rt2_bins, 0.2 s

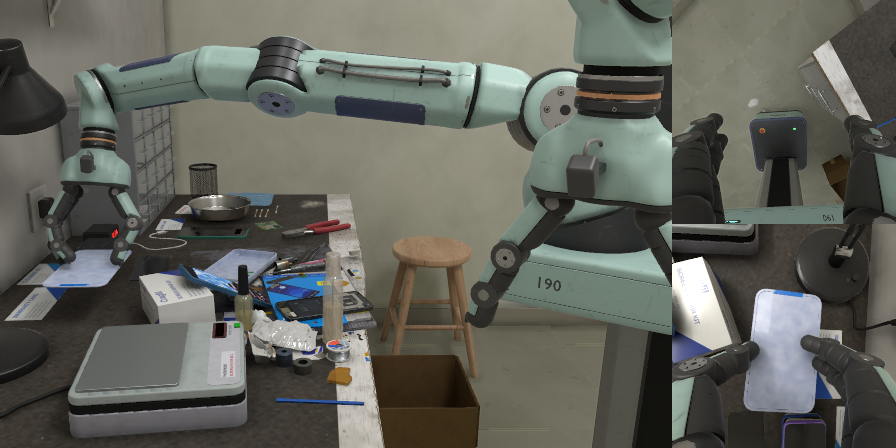R 352 -902 850, 32 16 -93, 57 -82 5, 62, tips 0 -44 176, 15 31 176, -15 50 178. L 528 -68 982, 0 0 -100, 0 -100 0, 152, tips 0 92 177, 15 -91 178, -15 -91 178. Camera 1071 17 1216, -82 -50 -27, -52 86 1

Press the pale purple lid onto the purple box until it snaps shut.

0 124 129 129 128 128 126 176 128 128 128 128 128 128 128 128 128 128 128 128 128 128 128 0 128 128 128 128 128 128 128 128 128
